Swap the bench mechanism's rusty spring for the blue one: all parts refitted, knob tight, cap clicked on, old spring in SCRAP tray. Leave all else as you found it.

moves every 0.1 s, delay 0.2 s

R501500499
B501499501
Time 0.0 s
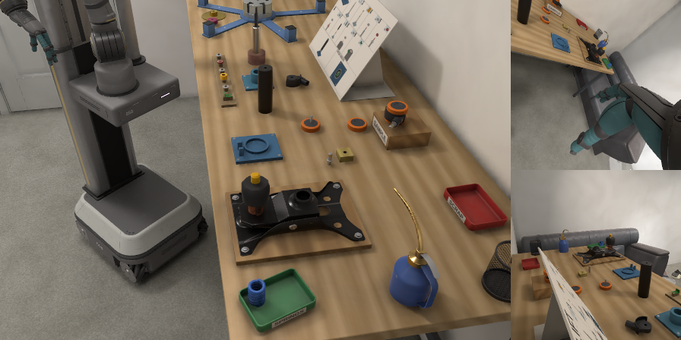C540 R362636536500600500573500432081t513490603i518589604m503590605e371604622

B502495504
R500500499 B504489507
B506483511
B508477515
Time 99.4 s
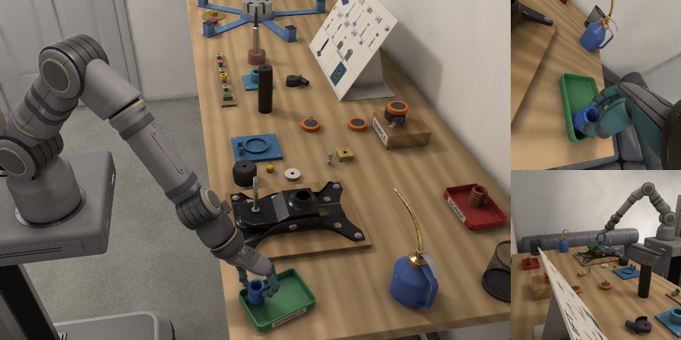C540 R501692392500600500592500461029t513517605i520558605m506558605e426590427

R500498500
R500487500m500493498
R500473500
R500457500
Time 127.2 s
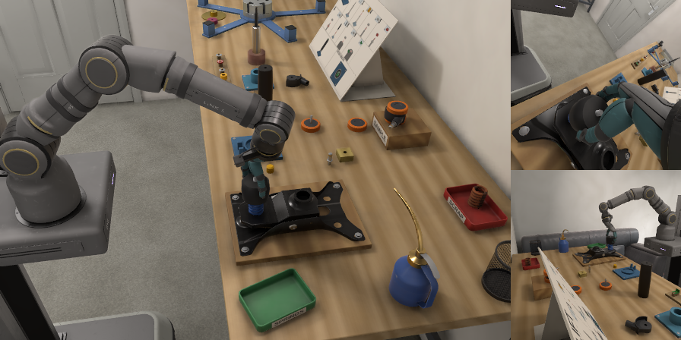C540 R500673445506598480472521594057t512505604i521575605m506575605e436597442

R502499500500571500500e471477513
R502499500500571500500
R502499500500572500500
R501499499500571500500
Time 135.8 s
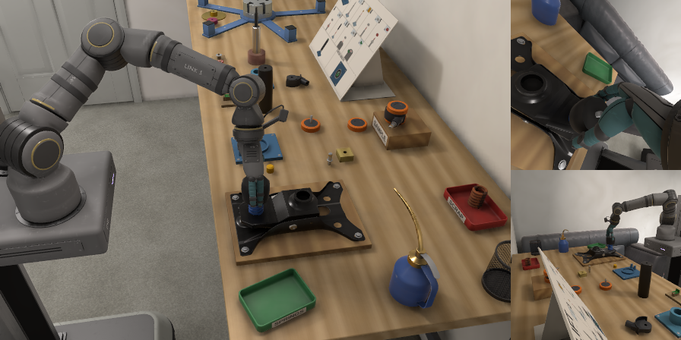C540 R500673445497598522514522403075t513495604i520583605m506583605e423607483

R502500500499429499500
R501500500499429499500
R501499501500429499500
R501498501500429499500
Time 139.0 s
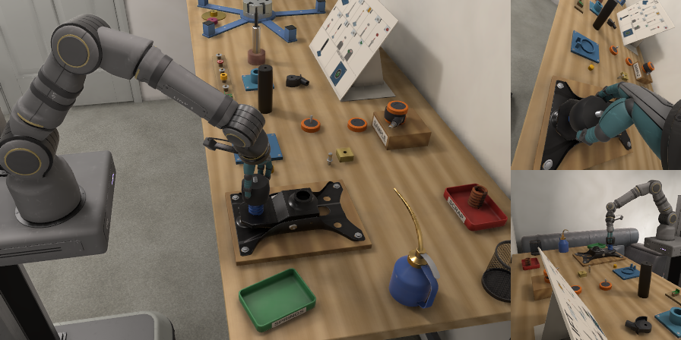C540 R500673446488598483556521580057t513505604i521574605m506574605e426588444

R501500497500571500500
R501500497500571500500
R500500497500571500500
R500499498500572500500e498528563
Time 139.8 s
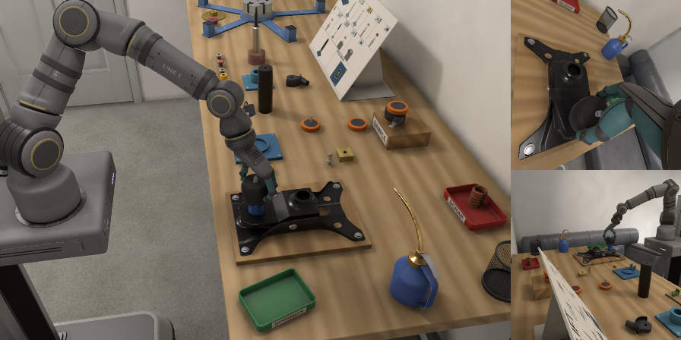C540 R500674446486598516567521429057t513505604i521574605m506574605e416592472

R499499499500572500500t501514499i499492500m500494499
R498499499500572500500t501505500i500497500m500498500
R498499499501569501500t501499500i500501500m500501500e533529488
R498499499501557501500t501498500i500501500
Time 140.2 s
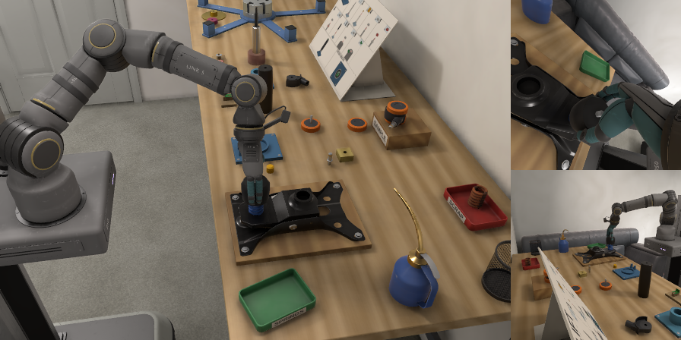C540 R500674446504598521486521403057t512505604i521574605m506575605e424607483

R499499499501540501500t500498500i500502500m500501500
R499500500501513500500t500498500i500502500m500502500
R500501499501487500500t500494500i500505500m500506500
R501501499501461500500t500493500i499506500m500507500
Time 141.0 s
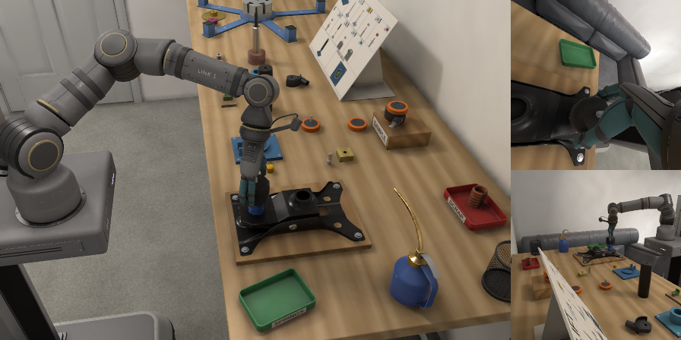C540 R500674446506598521471522407075t512495604i520583605m506583605e429612482

R501500500499429499500
R502500500500429500500
R502500500500428500500
R502500500500428499500t500501500e496465442
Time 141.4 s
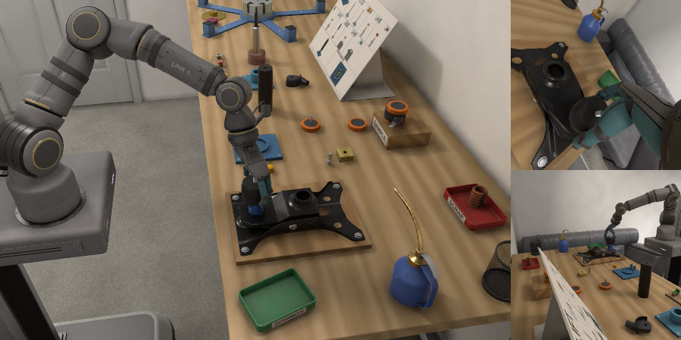C540 R500674446489598518554522419076t512495604i520583605m506583605e418599480

R501499501500429498500
R501498501500429498500
R501497501500429499500
R501497501500429499500
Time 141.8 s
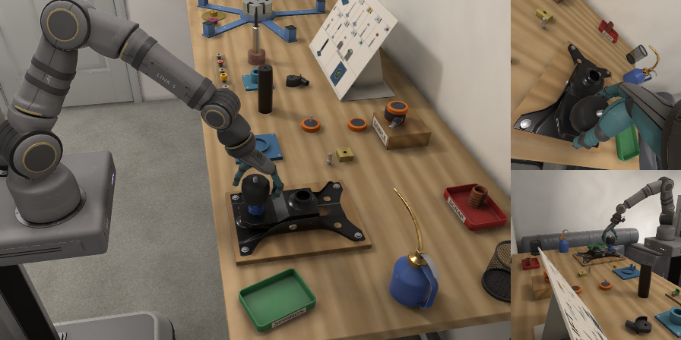C540 R500674446479598502597521492075t512496604i520583605m506583605e417586460

R500499501501428499500
R500500501501428500500
R499500501501428500500e530520487
R499500500501429500500
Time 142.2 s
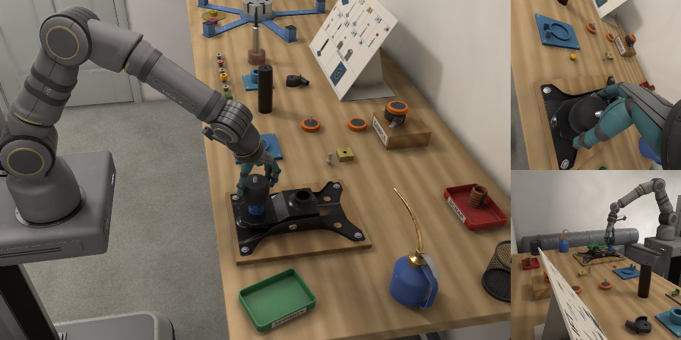C540 R500673446484598486575521562075t512496604i520583605m506583605e422585446

R498501499501429500500
R498501499500429500500
R498500499500430500500t500504500i500496500m500497500
R499500499500437500500t500506500i500494500m500495500
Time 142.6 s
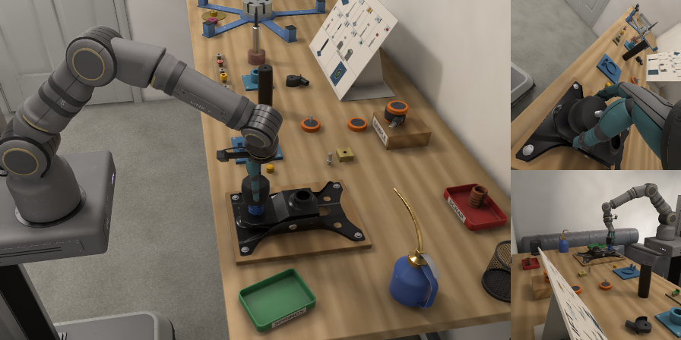C540 R500673446501598480498520598075t512496604i520583605m506583605e432593442

R499500498500447500500t500506500i500494500m500495500
R499500499500467500500t500506500i500494500m500495500
R500499500500485500500t500506500i500494500m500495500
Rt500501500i500499500m500495500
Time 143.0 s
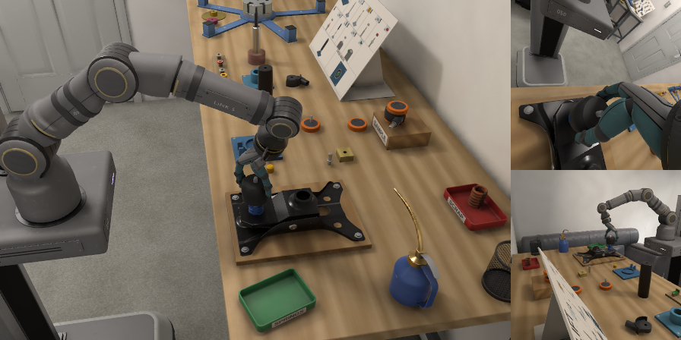C540 R500674445517598488424521562063t513502604i520577605m506578605e439601441

Rm500499500
Rt500508500i500496500m500498500
R500500499500503500500t500515500i499492501m500495500
R500500500500517500500t500519499i499490500m500492499
R500500500500534500500i499490500e493491500
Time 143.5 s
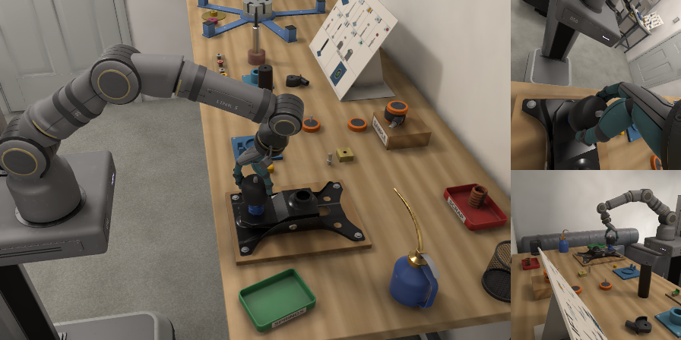C540 R500674446517598489420521556059t513504604i520575605m506576605e440602442

R501500501500552500500t502518499i499490500m499492499
R502499501500563500500
R502499501500569500500
R502499500500571500500
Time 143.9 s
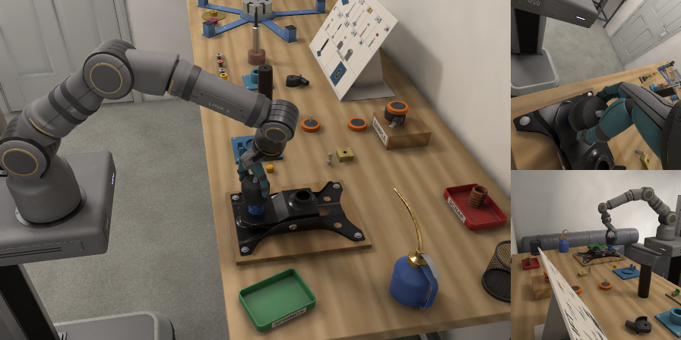C540 R500674446510598482453520586057t512505604i520574605m505575605e437599441

R502499500500571500500
R502499499500571500500
R502500499500571500500e473481517
R502500499500571500500
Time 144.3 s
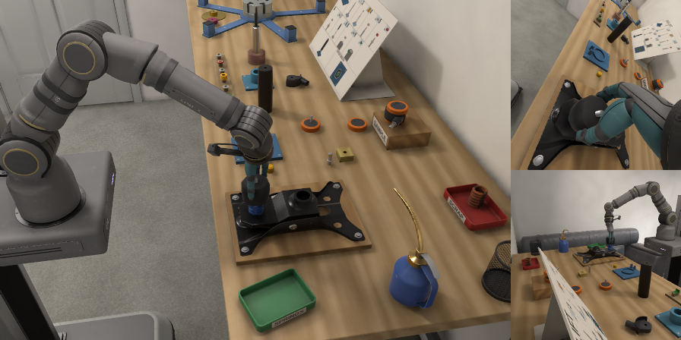C540 R500674446492598481537520591057t513505604i520574605m505575605e429590442

R501500498500571500500
R501500498500571500500
R501500498500571501500
R501500498500571501500e493516557
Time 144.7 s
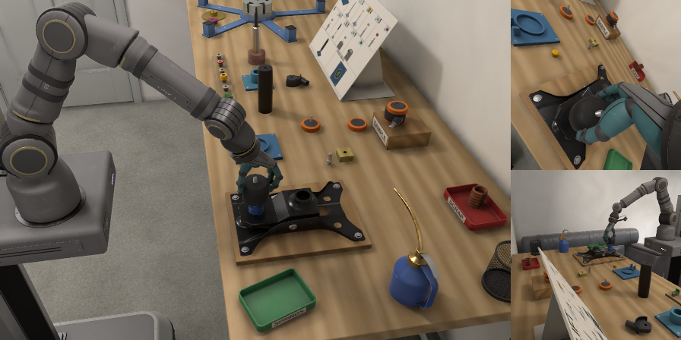C540 R500674446480598495594521528057t513505604i520574605m505575605e419584449

R500500498499571501500
R500499498499572500500
R500499498499572501500
R500499498499572501500
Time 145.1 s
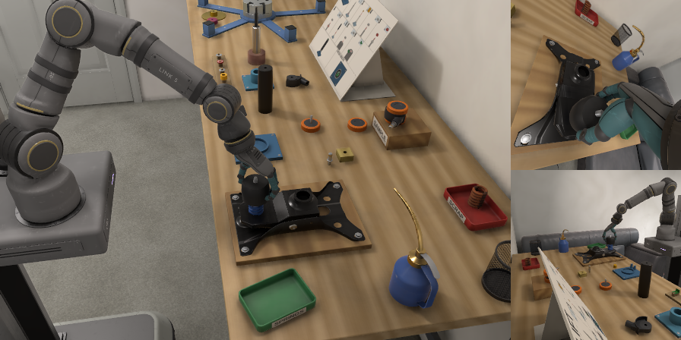C540 R500674446483598513581522445057t513505604i520575605m505575605e416588466

R499499498500571501500
R499499498500571501500t501513500i499492500m501494500
R499499499501572501500t501504500i500497500m500498500
R498499499501570502500t501500500i500501500m500501500e535532489
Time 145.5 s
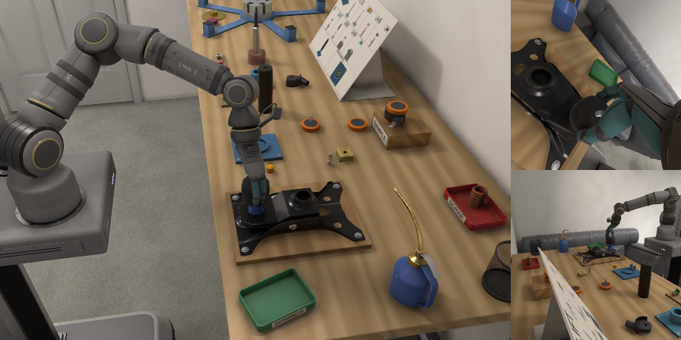C540 R500674446500598521508521403057t512505604i520574605m505575605e421603482

R498499499501558502500t501499500i500501500
R499500499501540502500t501498500i500502500m500501500
R499500499501513501500t501498500i500502500m500502500
R500501499501487501500t501494500i500505500m500505500
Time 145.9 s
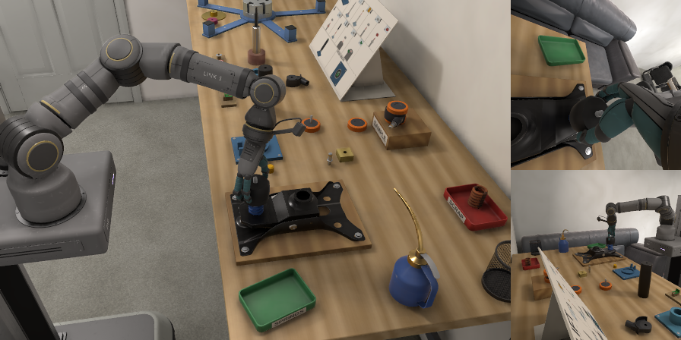C540 R500673446515598515436522427061t511503604i520576605m505577605e432615480

R500501499500461500500t501492500i500506500m500506500
R501500499500443500500t501494500i500504500
R501500499500433500500t501498500e469474512
R502500499499429500500t500501500
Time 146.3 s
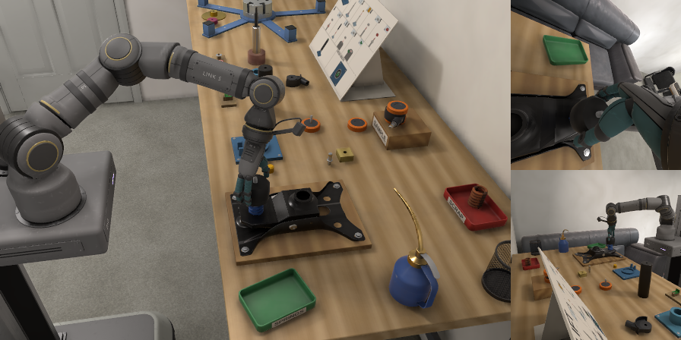C540 R500674446511598519452522415074t512496604i520582605m505582605e431614480

R502500499499428500500
R501500500499428500500
R501500500500429499500
R501500500500429499500
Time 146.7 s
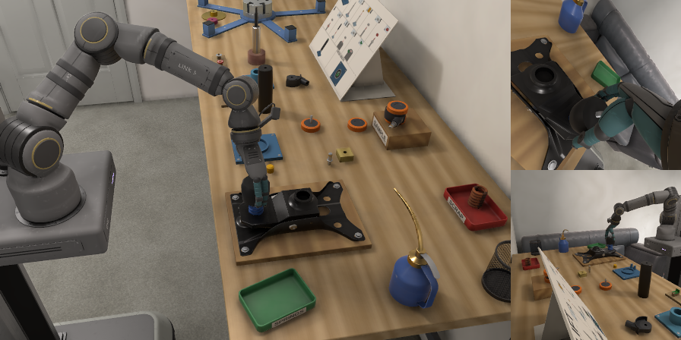C540 R500674446492598520535522409075t513496604i520583605m505583605e421603482

R502499501500429499500
R502498501500429499500
R502497501500429499500
R501497500500429498500e511496457
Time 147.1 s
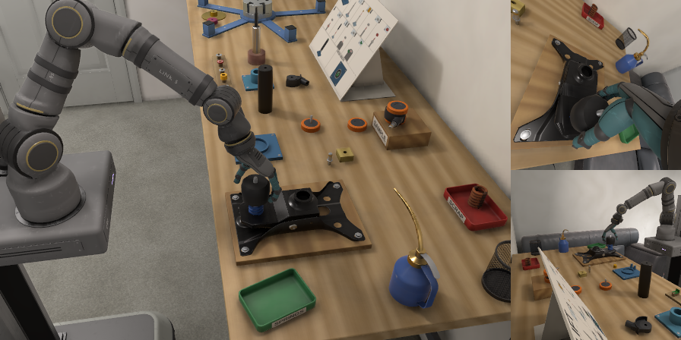C540 R500675446480598510589522460075t513496604i520583605m505583605e417588465

R501498501501428498500
R500499501501428499500
R500500501501428500500
R499500500501429500500
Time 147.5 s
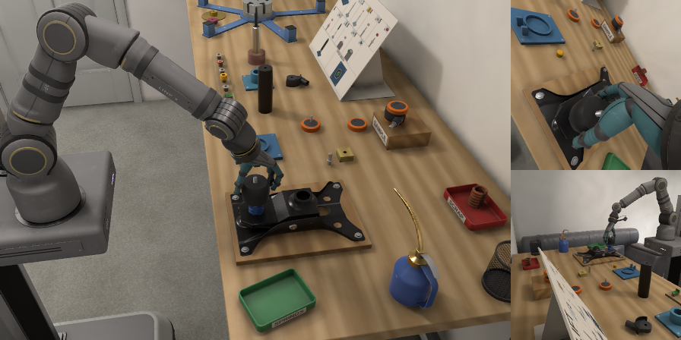C540 R500674446482598490587521544075t513496604i520583605m505583605e420585448

R499501500501429500500
R498501499500429500500
R498500499500429500500e527526498
R498500499500430500500t500504500i500497500m500497500
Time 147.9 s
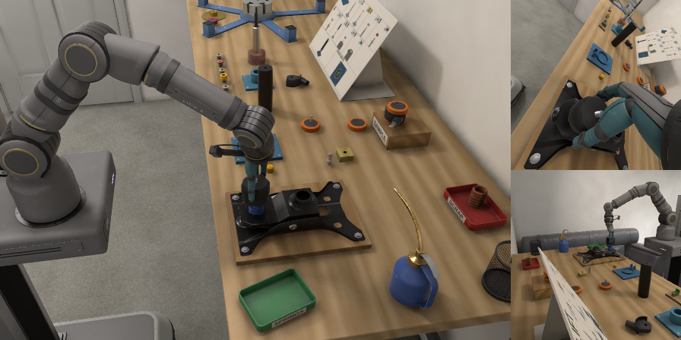C540 R500674446496598480520521596075t513496604i520583605m505583605e429591442

R499500499500437500500t500506500i500495500m500495500
R499500499500447500500m500495500
R499500499500467500500t500505500i500496500m500495500
R500500499500484500500t500506500i500495500m500495500
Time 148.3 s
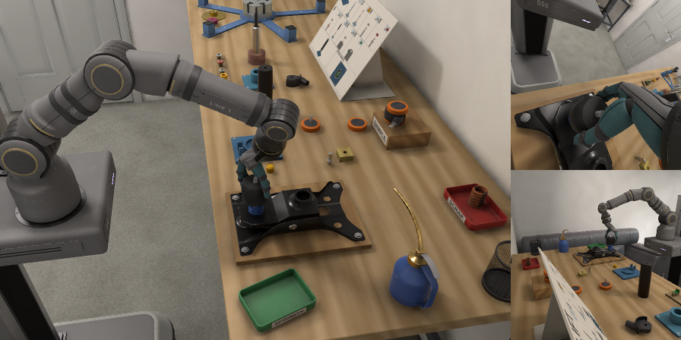C540 R500674446515598485433521572066t513500604i520579605m505580605e438599441

R500500499t500506500m500495500
Rt500501500i499500500m501500500
Rt499507500i500497500m500497500
R500499500500504500500t500513500i500494500m500494499
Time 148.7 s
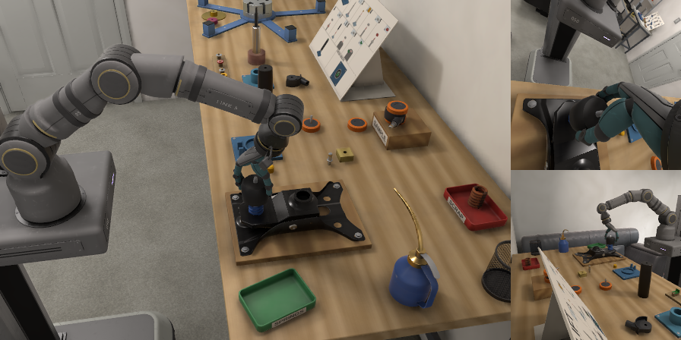C540 R500674446518598489419521556059t513504604i520575605m505576605e440602442

R500500500500518500500t500518499i500492500m500491499
R501500501500534500500i499492500
R501499501500552500500t501518499i499491500m500491499
R502499501500563500500e482479500
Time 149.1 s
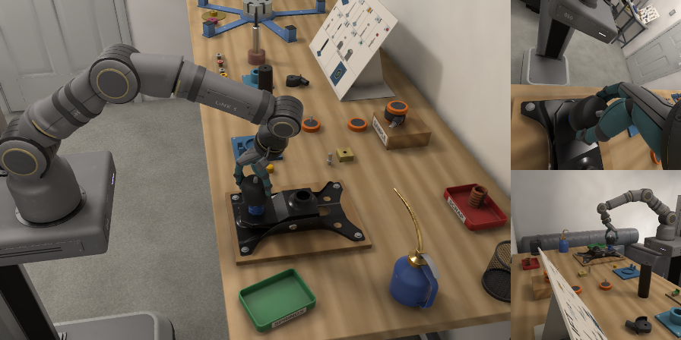C540 R500674445516598487427521565057t513505604i521575605m505575605e439601442

R502499501500569500500
R502499501500571500500
R502499500501571500500
R502499499501571500500
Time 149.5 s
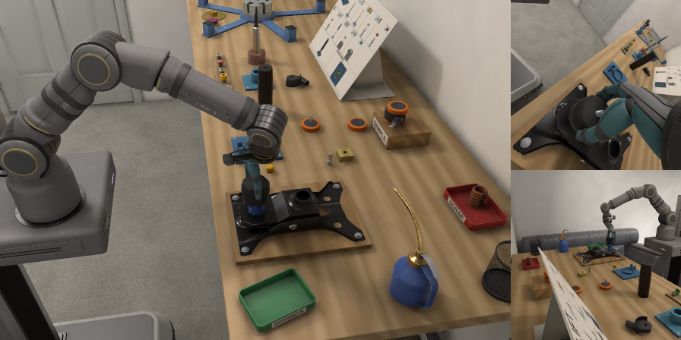C540 R500674445502598479494521598057t513505604i521575605m505575605e434595441

R502499499500571500500
R502499499500571501500
R502500498500571501500e478490527
R501500498500571500500
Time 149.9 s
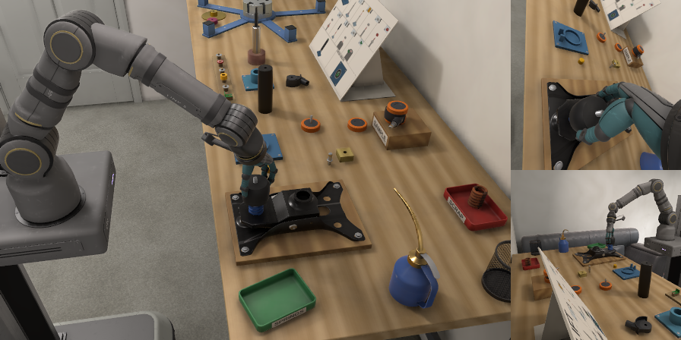C540 R500674446487598485565520574057t513505604i521574605m505575605e424586444

R501500498500571500500
R501500498500571500500
R500499497500572500500e498526564
R500499497499572501500
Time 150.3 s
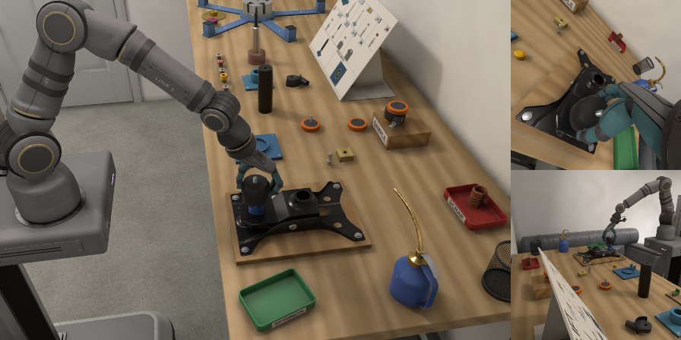C540 R500674446479598502598521496057t513505604i521574605m505575605e417584455

R500499498499572501500
R500499498500572501500
R499499498500572500500
R499499498500572501500t502514499i499493500m500493499
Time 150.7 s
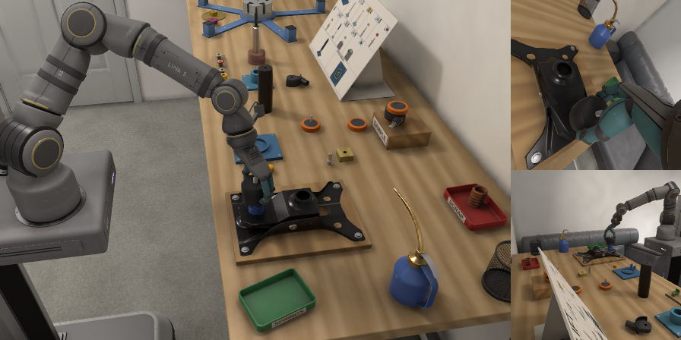C540 R500674446490598519549521416057t513505604i521574605m505575605e418595477

R498499499500572501500t501505500i500498500m500498500
R498499499501569501500t501499500i500501500m500501500
R498499499501557501500t501499500i500501500m500501500
R498499499501541501500t501498500i500501500m500501500
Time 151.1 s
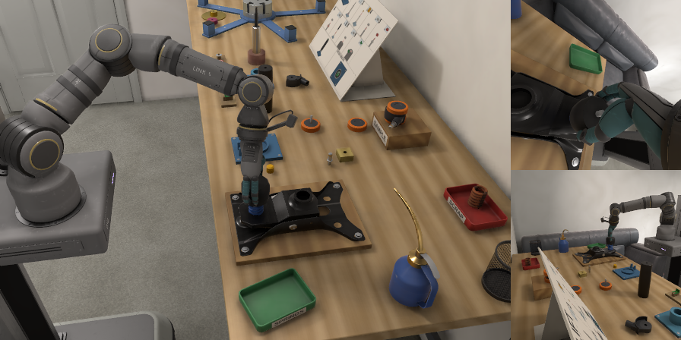C540 R500674446509598519465521409058t512505604i521575605m505576605e426610483

R499500499501514501500t500498500i500502500m500502500e508507495
R500501499501488501500t500494500i500505500m500505500
R501501499501460500500t500491500i499506500m500506500
R501500499501442500500t500494500
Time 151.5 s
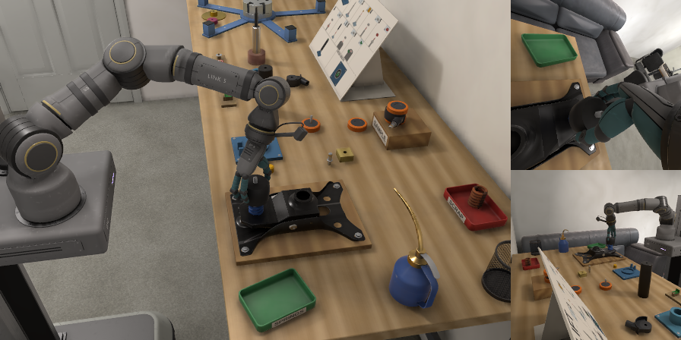C540 R500674445515598515431521431063t513502604i521578605m505578605e434615478

R501500499500432500500t500498500
R502500499499430500500e469468503
R502500499499429499500t500501500
R502500500499429499500
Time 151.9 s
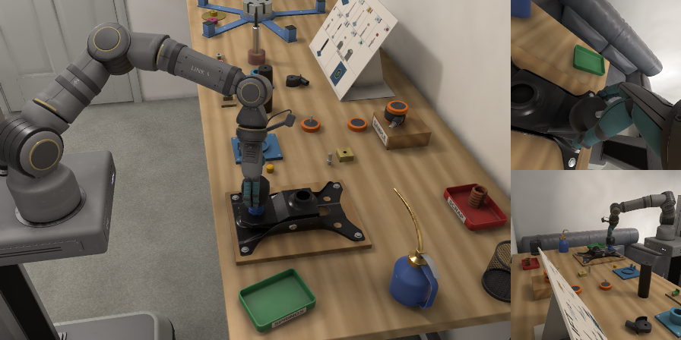C540 R500674446502598522492522403076t513495604i520583605m505583605e426609482

R501500500500429499500
R501500501500429500500
R501499501500429499500
R501498501499428499500
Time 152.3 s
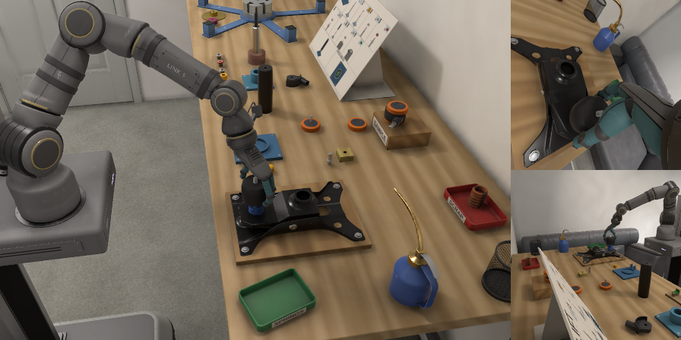C540 R500674446485598516571522433075t513496604i520583605m505583605e417594475

R501497501500428498500e506487447
R502497500500429499500
R501498501501429499500
R501499501501428499500
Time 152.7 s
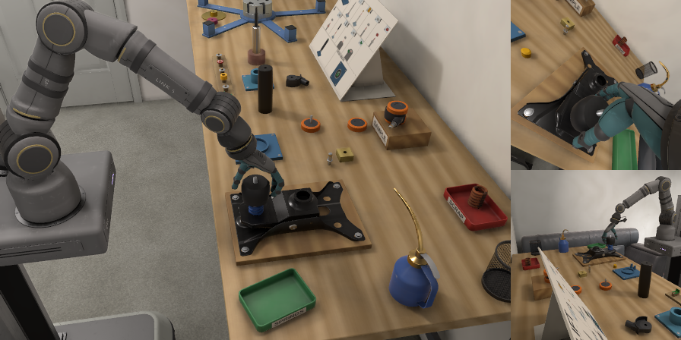C540 R500674446479598497597521513075t513496604i520583605m505583605e417584454

R500500501501428500500
R499500500501428500500
R498501500501429500500
R498501499501429500500
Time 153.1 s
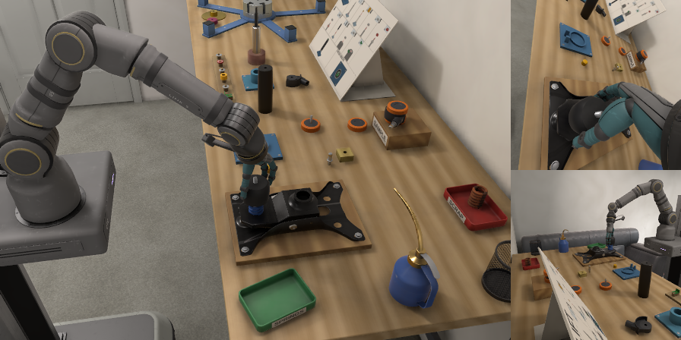C540 R500674446490598482550521584075t513496604i520583605m505583605e424587444

R498500499500429500500
R499500499500430500500t500503500i500497500m500497500e524525502
R499500499500437500500t500505500i500494500m500495500
R499500499500448500500t500505500m500494500
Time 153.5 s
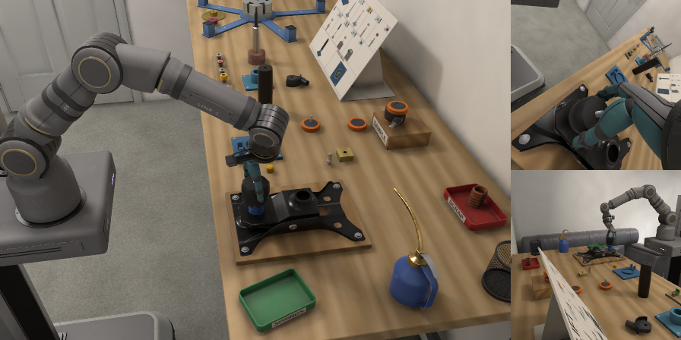C540 R500674446508598481466521592075t513496604i520583605m505583605e434595440

R499500499500467500500t500505500i500495500m500495500
Rt500505500i500494500m500495500
Rt500505500i500494500m500495500
R500500500500499500500t499500500i500499500m500498500
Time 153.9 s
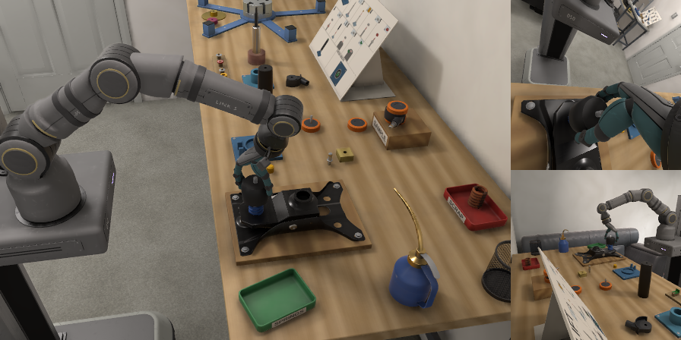C540 R500674446517598489421521557062t513502604i520576605m505576605e439601441

Rt500506500i500497500m500498500
Rt500514500i499494500m500495500
R500499499500503500500t501519499i499491500m500492499
R500499500500517500500
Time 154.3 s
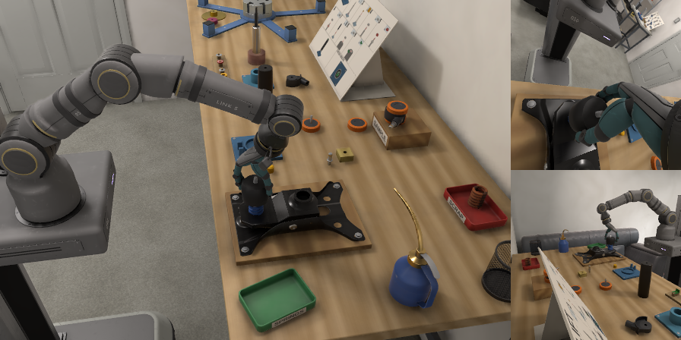C540 R500674446518598489420521556059t513503604i520574605m505575605e440602442

R501499500500535500500t501518499i499489500m500491499
R501499501500552500500
R501499501500563500500
R502499500500569500500e477476503
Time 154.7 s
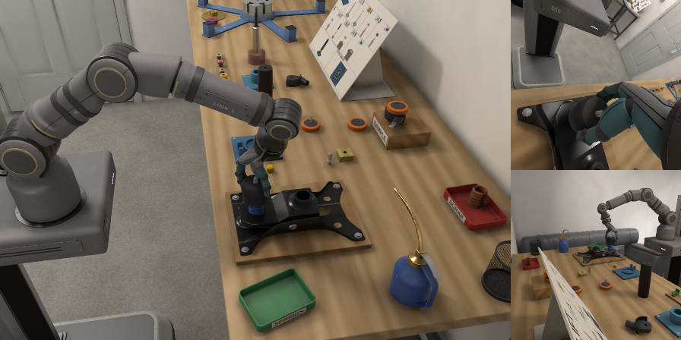C540 R500674446514598485437520575057t512505604i520574605m505574605e439600441

R502499500500571500500
R502499500500571500500
R502499499500571500500
R502499499500571501500
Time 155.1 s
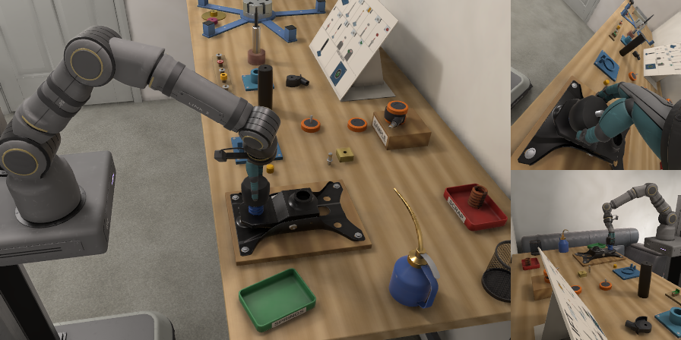C540 R500674446497598480516520597057t512505604i520574605m505574605e431593441

R502499498500571501500
R501500498500571500500
R501500498500571500500e482496535
R500500498500571500500
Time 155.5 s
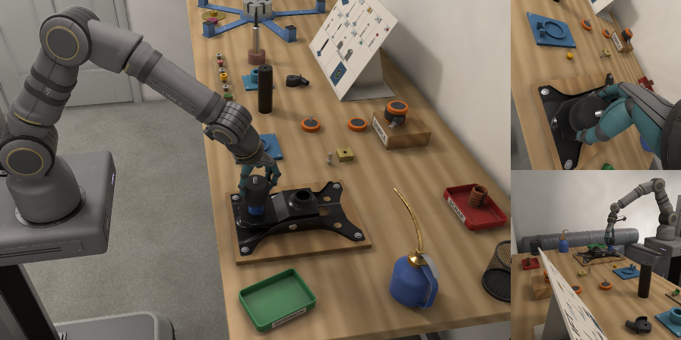C540 R500674446482598490585521548057t512505604i520574605m505574605e422585446

R500500498500571501500
R500499498499572501500
R500499498499572501500
R499499498499572501500e510544556
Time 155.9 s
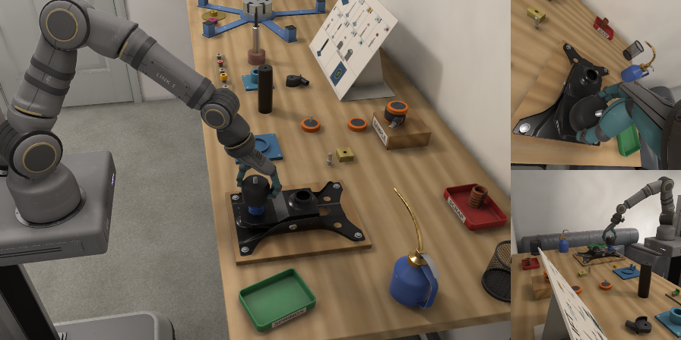C540 R500674446481598510591521465057t512505604i520574605m505574605e416586460

R499499498500572501500
R499499499500571501500
R499499499500571501500t502513500i499492500m500493500
R499499499501571501500t501504500i500497500m500498500
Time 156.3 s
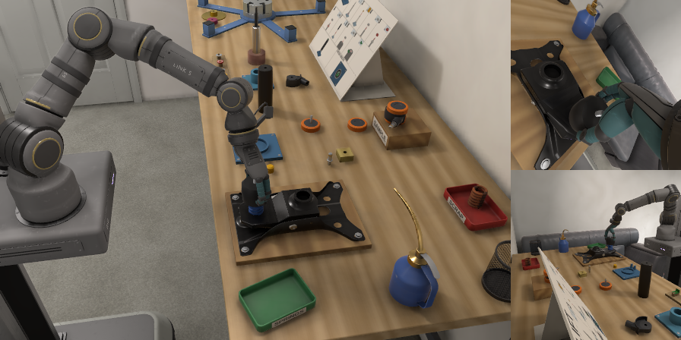C540 R500674446493598520539521410057t512505604i520574605m505574605e419599480

R499499499501570501500t500499500i500501500m500500499
R499499500501558501500t501499500i500501500m500501500
R499499499501541501500t501498500i500501500m500501500
R499500499501513501500t501498500i500502500m500502500
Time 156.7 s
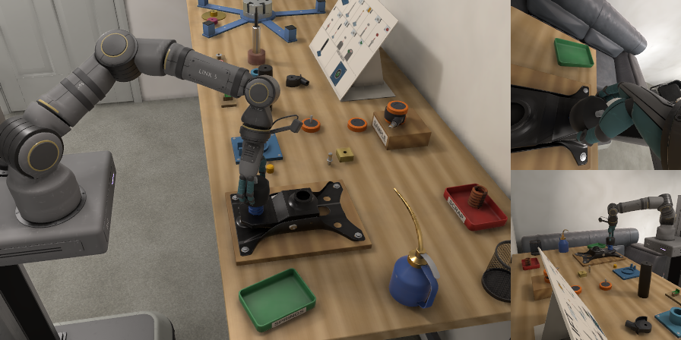C540 R500674446513598517447521418060t511503604i521575605m505576605e429612481

R500501499501487501500t501494500i500505500m500505500e496500505
R501501499501461500500t501492500i500507500m500506500
R501500498500443500500t501495500i499505500
R501499499500432500500
